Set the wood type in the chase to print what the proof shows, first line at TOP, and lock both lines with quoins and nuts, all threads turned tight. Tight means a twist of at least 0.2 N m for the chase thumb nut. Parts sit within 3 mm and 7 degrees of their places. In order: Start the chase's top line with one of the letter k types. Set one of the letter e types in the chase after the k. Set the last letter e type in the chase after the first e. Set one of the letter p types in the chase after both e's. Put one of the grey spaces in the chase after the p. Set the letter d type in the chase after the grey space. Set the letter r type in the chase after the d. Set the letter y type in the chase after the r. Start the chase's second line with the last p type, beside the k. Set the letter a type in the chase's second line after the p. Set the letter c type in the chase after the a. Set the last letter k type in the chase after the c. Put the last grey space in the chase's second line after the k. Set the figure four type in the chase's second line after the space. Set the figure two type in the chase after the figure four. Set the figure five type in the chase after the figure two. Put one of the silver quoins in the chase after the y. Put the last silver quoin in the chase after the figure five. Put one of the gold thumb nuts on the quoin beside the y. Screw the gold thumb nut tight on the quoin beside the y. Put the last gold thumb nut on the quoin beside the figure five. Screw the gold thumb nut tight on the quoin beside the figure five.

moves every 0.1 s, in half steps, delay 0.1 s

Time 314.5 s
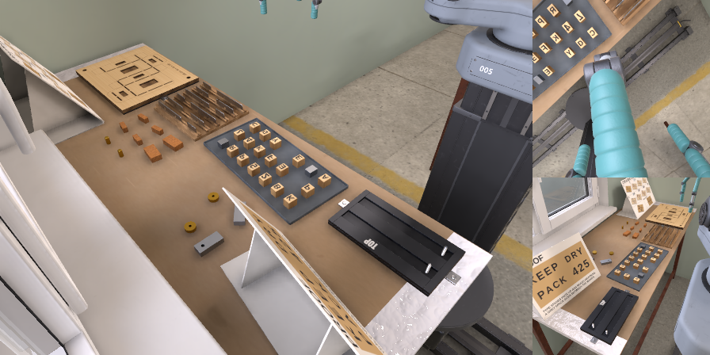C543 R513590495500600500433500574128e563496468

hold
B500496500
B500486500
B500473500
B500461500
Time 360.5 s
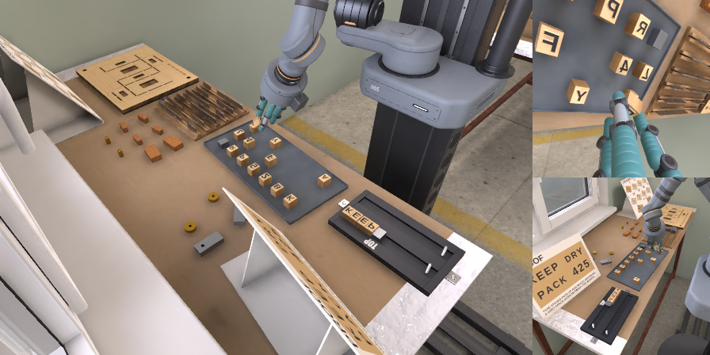C543 R496653467472589536405479479031e534538468

R549488429480522492500
R558496415479524489500
R562500407478526487500
R562500407477526485500
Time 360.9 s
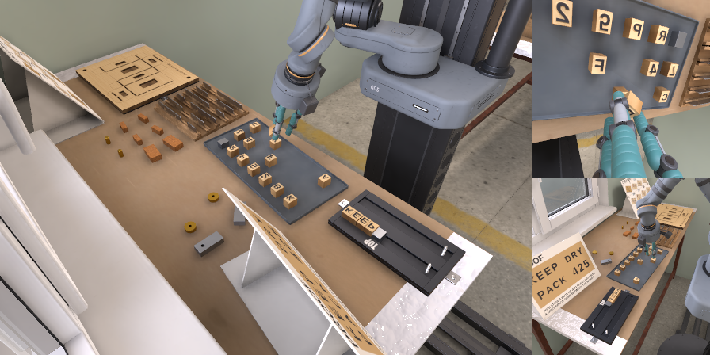C543 R507650450483595527402482501031e537536466

R561500410477526485500
R562500407477526485500
R564500406479526484500
R562500407480528482500e503514478
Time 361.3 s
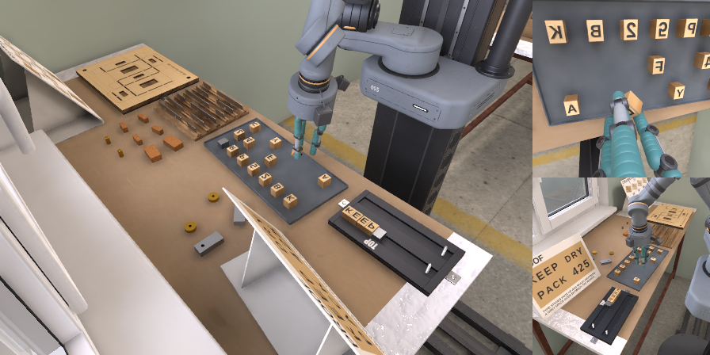C543 R520650430497599514403494523031e539536461

R562502407480528482500
R562500407482526481500
R561500405482526481500
R561500405484528478500
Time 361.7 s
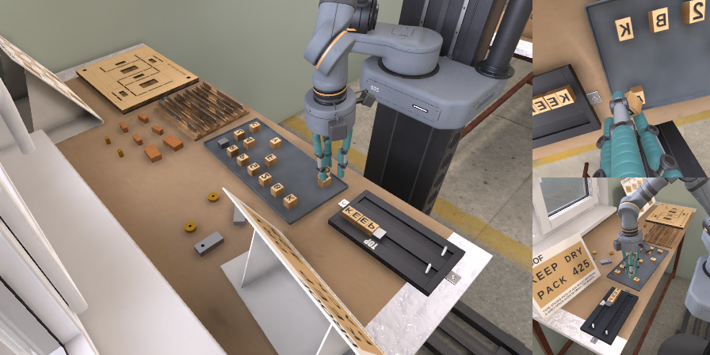C543 R536650407513599499412512545031e540540453

R562500409485528478500
R562500407485526478500
R560502408485526478500e504528469
R560502408487526477500e504536464
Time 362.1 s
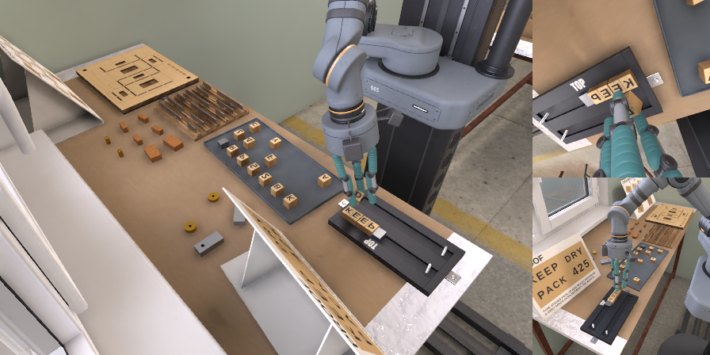C543 R548650390526596488424528559031e540543446

R558506413489524476500
R551516424490522478500
R534532447492516484500
R516540473495510491500
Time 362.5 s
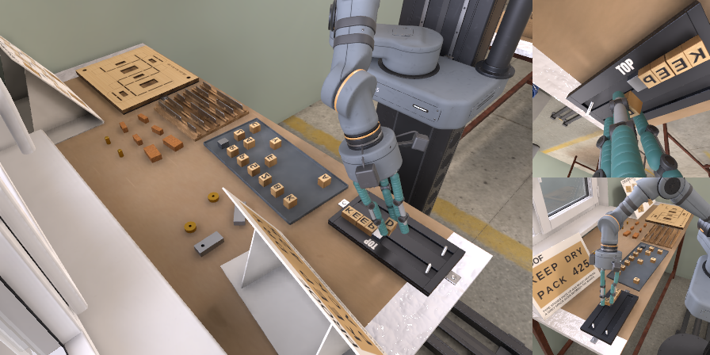C543 R560653372538589476441543569031e541550438

R503528490
R500510500497502499500
hold
hold
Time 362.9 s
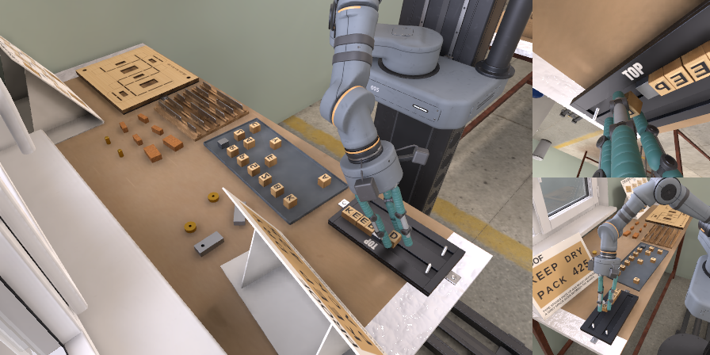C543 R561658370540588473445546570031e541555435

hold
R494500502500502500500
R489502504501504497500
R491504505501504497500
R494508502
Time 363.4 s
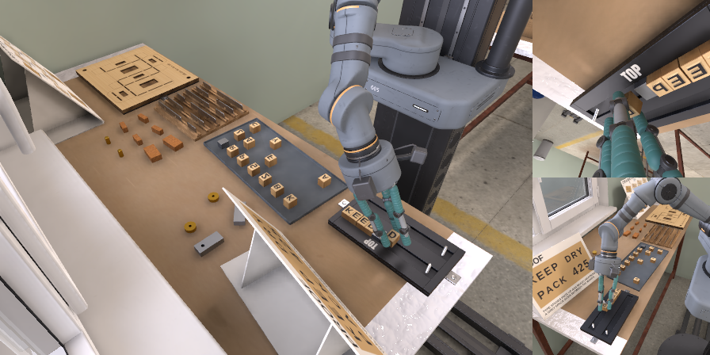C543 R560658371540588473447546571031e540555436

R499508503
R500506500
R498504501499500503500
R497504499496500506500
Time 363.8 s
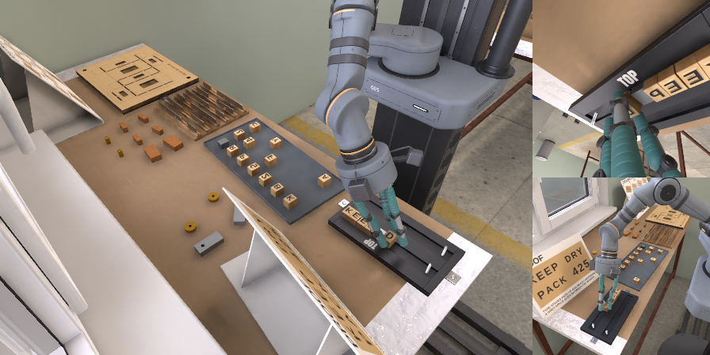C543 R559659371540588473448546572031e540556436

R501504502490500512500
R502504506483500519500
R500504506488500513500
R498506505
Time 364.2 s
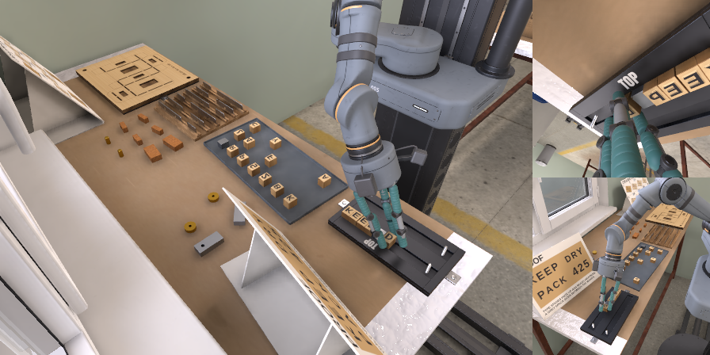C543 R559660372532589466443546568031e544554440

R497508503
R497504503500500500510
R499502503500500500508
hold
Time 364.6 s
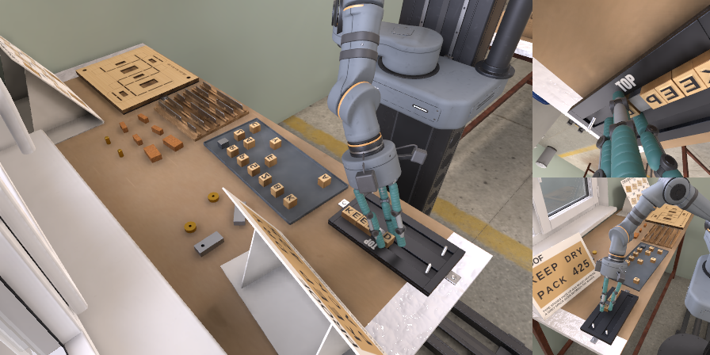C543 R559661373530588464443547567032e544555442

hold
R499498503
R491476510
R480452520
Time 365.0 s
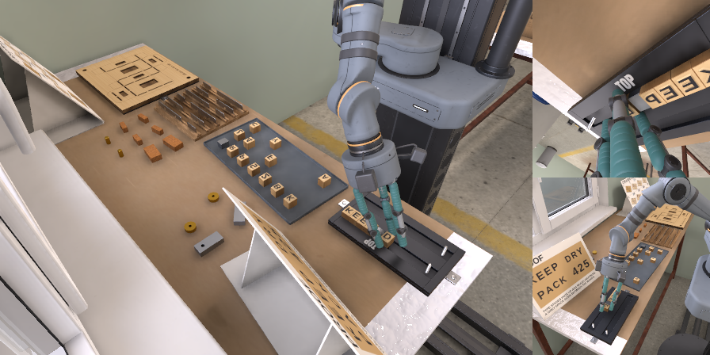C543 R558660373530588465442547567039e544553443

R456458542
R434480563500502500503
R422492571
R422498573
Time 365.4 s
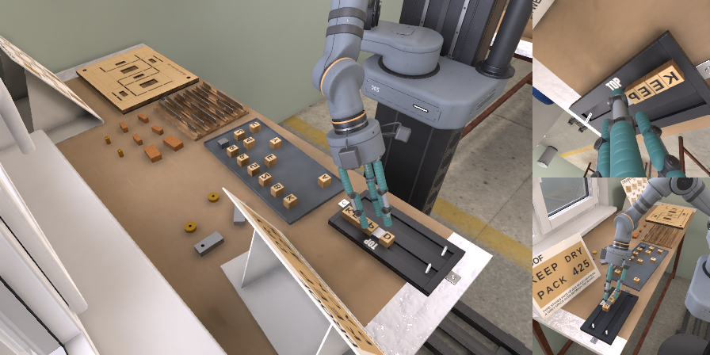C543 R549653382530588464443547568039e540548451

R422502573502500499500
R421502574e465504549
R420500572502502499500
R421500574
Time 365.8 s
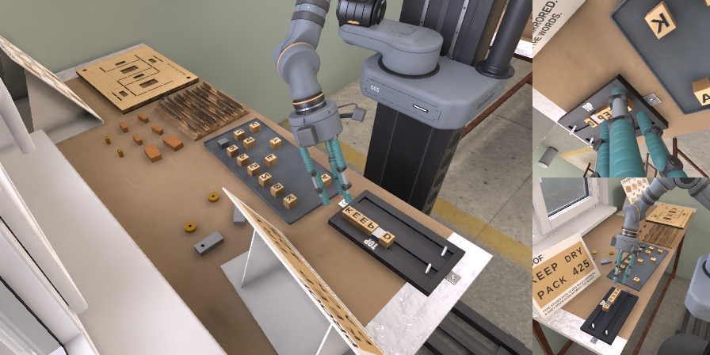C543 R532653398530588464443547568042e532547462

R422502573500502500500
R421502574
R421500574
R420500572502502499500
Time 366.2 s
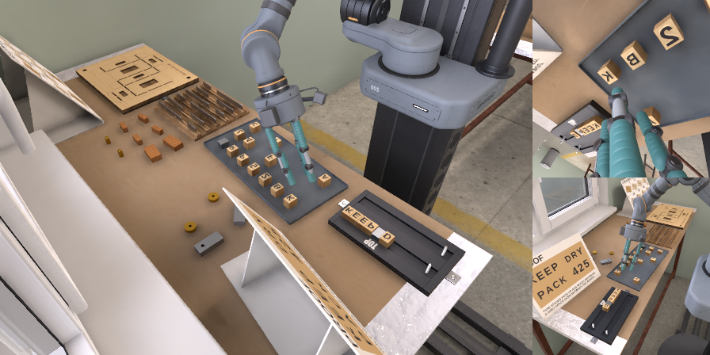C543 R514653414530588463445548568042e524548472

R422502571
R422500571
R422500573501502502500
R422502571e464520541
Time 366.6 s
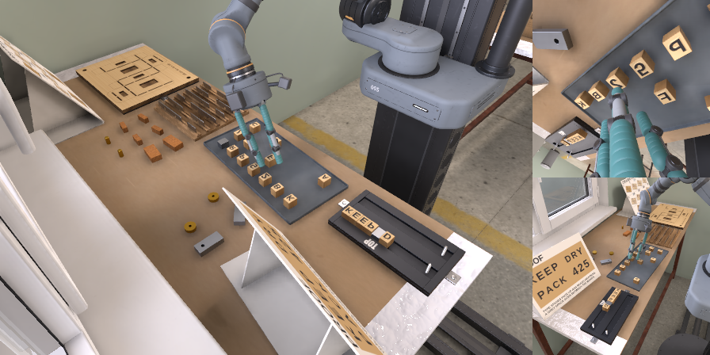C543 R496653431530588463445548569042e514550481

R423502569e461528538
R432504563502502499500
R448514549
R466520529
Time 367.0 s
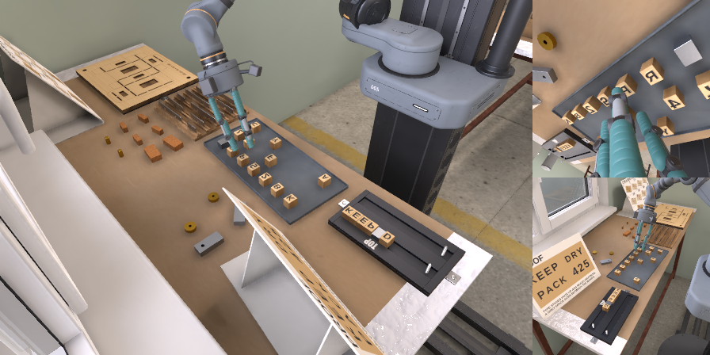C543 R478653447529588462447548570042e503556491

R483514513
hold
R500500500
R500500500
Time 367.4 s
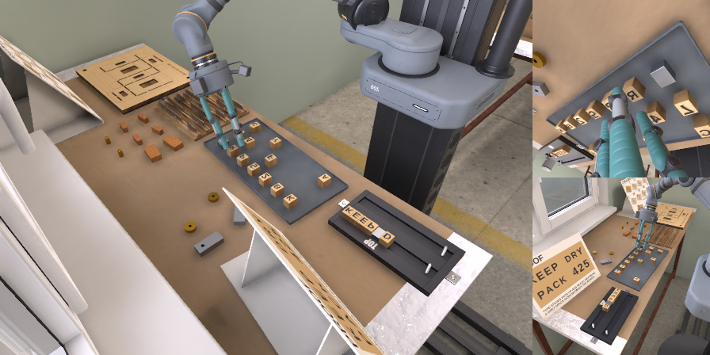C543 R475656450529588463446547570042e501558491

hold
R496506499
R491512499
R491520499
